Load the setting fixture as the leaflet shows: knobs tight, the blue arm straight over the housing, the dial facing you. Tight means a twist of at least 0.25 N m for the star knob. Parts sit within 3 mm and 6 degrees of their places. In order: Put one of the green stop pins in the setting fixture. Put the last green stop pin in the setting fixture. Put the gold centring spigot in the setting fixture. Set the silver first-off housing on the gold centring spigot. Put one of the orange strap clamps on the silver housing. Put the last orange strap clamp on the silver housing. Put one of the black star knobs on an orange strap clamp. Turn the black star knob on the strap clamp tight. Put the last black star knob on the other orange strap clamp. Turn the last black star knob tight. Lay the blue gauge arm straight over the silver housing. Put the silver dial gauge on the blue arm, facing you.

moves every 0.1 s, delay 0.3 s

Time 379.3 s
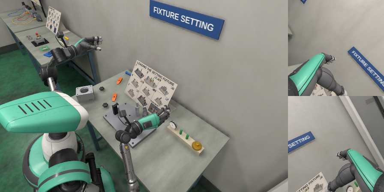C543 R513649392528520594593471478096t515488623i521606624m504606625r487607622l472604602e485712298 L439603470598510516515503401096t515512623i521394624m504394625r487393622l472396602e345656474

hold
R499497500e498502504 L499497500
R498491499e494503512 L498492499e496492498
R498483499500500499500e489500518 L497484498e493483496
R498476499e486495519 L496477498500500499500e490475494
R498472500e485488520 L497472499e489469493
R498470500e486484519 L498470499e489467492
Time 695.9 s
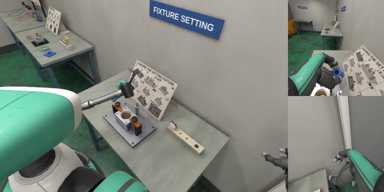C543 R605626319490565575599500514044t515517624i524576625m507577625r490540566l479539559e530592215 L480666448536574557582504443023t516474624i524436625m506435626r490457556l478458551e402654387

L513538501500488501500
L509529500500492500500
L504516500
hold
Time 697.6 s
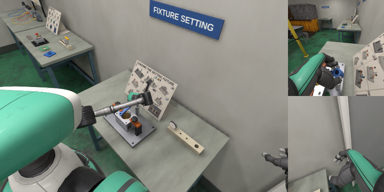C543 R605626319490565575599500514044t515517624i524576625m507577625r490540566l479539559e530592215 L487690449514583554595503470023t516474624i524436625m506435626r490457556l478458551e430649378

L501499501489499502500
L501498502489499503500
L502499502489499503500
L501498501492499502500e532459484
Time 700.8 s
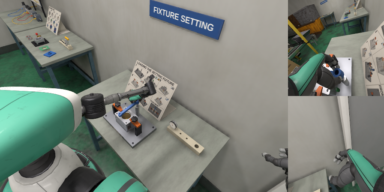C543 R605626319490565575599500514044t515517624i524576625m507577625r490540566l479539559e530592215 L487692449505596526596503472023t515474624i524436625m506435626r490457556l478458551e446628376

hold
hold
hold
hold
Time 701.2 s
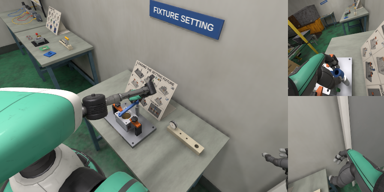C543 R606626319490565575599500514044t515517624i524576625m507577625r490540566l479539559e530592215 L487692449505596526596503472023t515474624i524436625m506435626r490457556l478458551e448627374

L499501500
L499502500
L499503500
L498502500
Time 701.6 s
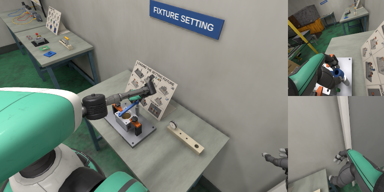C543 R605626319490565575599500514044t515517624i524576625m507577625r490540566l479539559e530592215 L487692449505596526596503472023t515474624i524436625m506435626r490457556l478458551e447627374

hold
hold
L498501500
hold
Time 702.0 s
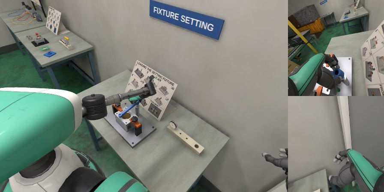C543 R606626319490565575599500514044t515517624i524576625m507577625r490540566l479539559e530592215 L487693448505596526596503471023t515474624i524436625m506435626r490457556l478458551e447628374

hold
hold
hold
Li497517494
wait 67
Lt504467487m500517491
hold
hold
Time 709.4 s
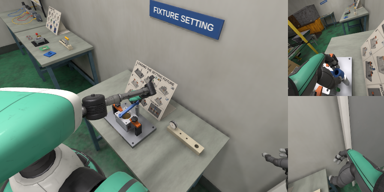C543 R606626319490565575599500514044t515517624i524576625m507577625r490540566l479539559e530592215 L487693448505596526596503471023t515474624i524436625m506435626r490457556l478458551e447628374

Lt504467487m498516493
L498501501
hold
hold
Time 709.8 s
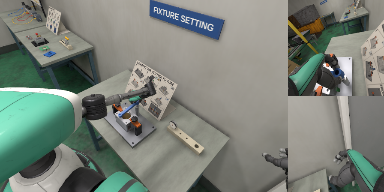C543 R605626319490565575599500514044t515517624i524576625m507577625r490540566l479539559e530592215 L487693448505596526596503471023t516474624i524436625m508436625r490457556l478458551e447628374

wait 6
L498500501
L498499501
L499499500
L499500500
L498501500
L498502500
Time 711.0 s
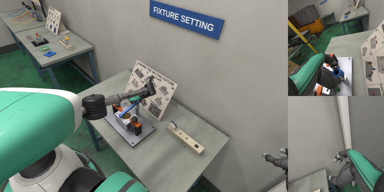C543 R605626319490565575599500514044t515517624i524576625m507577625r490540566l479539559e530592215 L487693448505596526596503471023t516474624i524436625m507436626r490457556l478458551e447628374

L499502499
L498502500
hold
hold
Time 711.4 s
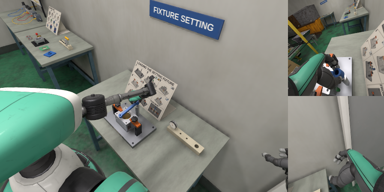C543 R605626319490565575599500514044t515517624i524576625m507577625r490540566l479539559e530592215 L487694448505596526596503471023t516474624i524436625m507436626r490457556l478458551e447628374

hold
hold
hold
L498501501
L498500501
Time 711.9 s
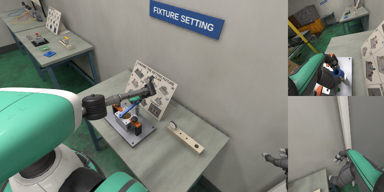C543 R605626319490565575599500514044t515517624i524576625m507577625r490540566l479539559e530592215 L487694448505596526596503471023t517474624i524436625m507436626r490457556l478458551e447628374

L499501500t502467487m499516492
hold
L498502500
L498502500
hold
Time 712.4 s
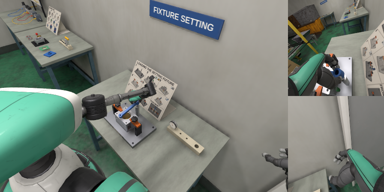C543 R605626319490565575599500514044t515517624i524576625m507577625r490540566l479539559e530592215 L487694448505596526596503471023t516474624i524436625m507436626r490457556l478458551e447628374

L499502500
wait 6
L499501499
hold
hold
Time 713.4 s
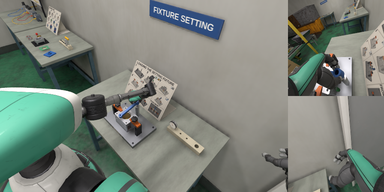C543 R605626319490565575599500514044t515517624i524576625m507577625r490540566l479539559e530592215 L487694448505596526596503471023t516474624i524436625m507436625r490457556l478458551e447628374

hold
hold
hold
hold
hold
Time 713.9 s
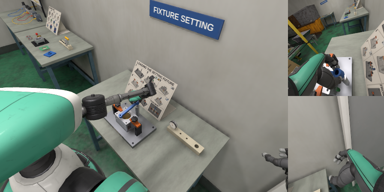C543 R605626319490565575599500514044t515517624i524576625m507577625r490540566l479539559e530592215 L487693448505596526596503472023t516474624i524436625m507436625r490457556l478458551e447628374

hold
hold
hold
hold
L499500500
hold
Lt501467487i497516495
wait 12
L500499499
L500499498
L500499497
L499498497
L499499499
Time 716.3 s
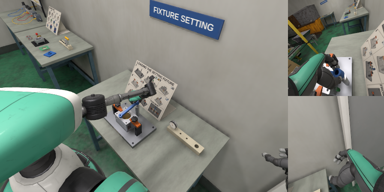C543 R605626319490565575599500514044t515517624i524576625m507577625r490540566l479539559e530592215 L487693448505596526596503472023t516474624i524436625m507436626r490457556l478458551e447628374

L499500500
L499502500
L500503500
hold
